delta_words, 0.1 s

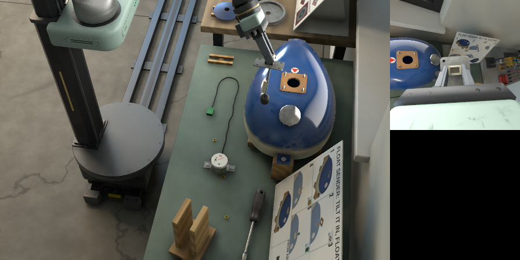R 157 986 975, 42 72 -55, -21 -51 -83, 30. Camera 1399, -3 80 60, 100 4 0

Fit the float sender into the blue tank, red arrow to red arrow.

R right 36 up 13 away 42 tipnear 5 ccw 2 tipleft 1 close 10
